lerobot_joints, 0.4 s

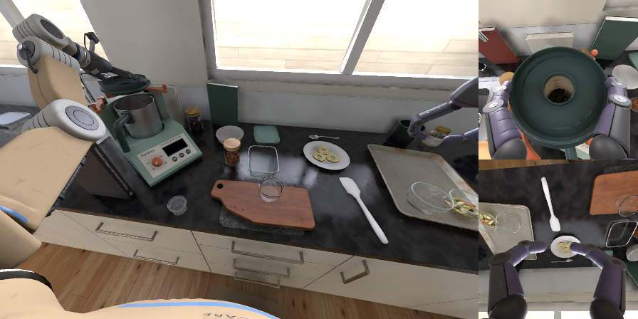R joints 138 22 -129 67 -84 40 35, 483 -321 345, 17 0 -98, 0 100 0, 34, tips 0 -26 130, 0 25 130. L joints 82 27 32 47 -5 -84 58, 625 613 359, 76 7 -64, 9 -100 0, 126, tips 0 83 141, 0 -82 141. Torso joints 585. Base. Head 14 43. Camera 99 22 559, 70 18 -69, 25 -97 0
{"right_j1.pos": 137.8, "right_j2.pos": 22.2, "right_j3.pos": -128.8, "right_j4.pos": 66.6, "right_j5.pos": -84.4, "right_j6.pos": 40.1, "right_j7.pos": 34.5, "right_grip.pos": 27, "right_thumb_x.pos": 0.0, "right_thumb_y.pos": -26.0, "right_thumb_z.pos": 130.2, "right_index_x.pos": 0.0, "right_index_y.pos": 25.0, "right_index_z.pos": 130.4, "left_j1.pos": 81.6, "left_j2.pos": 26.9, "left_j3.pos": 31.5, "left_j4.pos": 46.9, "left_j5.pos": -4.6, "left_j6.pos": -84.4, "left_j7.pos": 57.7, "left_grip.pos": 100, "left_thumb_x.pos": 0.0, "left_thumb_y.pos": 82.8, "left_thumb_z.pos": 140.7, "left_index_x.pos": 0.0, "left_index_y.pos": -82.1, "left_index_z.pos": 141.0, "t1.pos": 584.6, "forward.pos": 0.0, "left.pos": 0.0, "turn_left.pos": 0.0, "pan.pos": 14.3, "tilt.pos": 43.1}

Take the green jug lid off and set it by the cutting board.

{"right_j1.pos": 137.8, "right_j2.pos": 22.2, "right_j3.pos": -128.8, "right_j4.pos": 66.6, "right_j5.pos": -84.3, "right_j6.pos": 40.1, "right_j7.pos": 34.5, "right_grip.pos": 27, "right_thumb_x.pos": 0.0, "right_thumb_y.pos": -26.3, "right_thumb_z.pos": 129.9, "right_index_x.pos": 0.0, "right_index_y.pos": 25.2, "right_index_z.pos": 130.9, "left_j1.pos": 71.7, "left_j2.pos": 19.2, "left_j3.pos": 32.0, "left_j4.pos": 67.3, "left_j5.pos": -2.5, "left_j6.pos": -90.2, "left_j7.pos": 61.2, "left_grip.pos": 100, "left_thumb_x.pos": 0.0, "left_thumb_y.pos": 61.5, "left_thumb_z.pos": 147.9, "left_index_x.pos": 0.0, "left_index_y.pos": -47.4, "left_index_z.pos": 150.1, "t1.pos": 584.6, "forward.pos": 0.0, "left.pos": -0.2, "turn_left.pos": 0.0, "pan.pos": 14.2, "tilt.pos": 43.0}
